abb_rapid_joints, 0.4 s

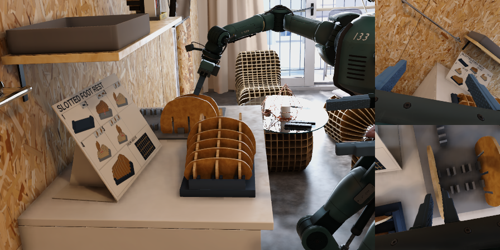R joints 115 64 -118 102 -99 67 51, 528 -361 169, 39 -8 -92, -19 -98 1, 18. L joints -10 32 69 119 -86 74 -12, 354 508 298, 97 -23 -7, -19 -92 35, 110. Torso joints 312. Base. Camera 646 1229 546, -4 -95 -30, -100 6 -5
T_ROB_R: MoveAbsJ [115.5,63.9,-118.1,102.3,-98.7,67.5,50.6], vmax, fine, tool0;
T_ROB_R: g_MoveTo 17.6;
T_ROB_L: MoveAbsJ [-9.5,32.4,69.0,119.3,-86.0,73.7,-11.7], vmax, fine, tool0;
T_ROB_L: g_MoveTo 110.0;
Set_torso [311.7];
Set_base [0.0,0.0,0.0];

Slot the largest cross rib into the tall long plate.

T_ROB_R: MoveAbsJ [111.9,62.0,-118.5,99.5,-99.6,64.5,51.1], vmax, fine, tool0;
Set_base [-0.1,-0.1,0.0];
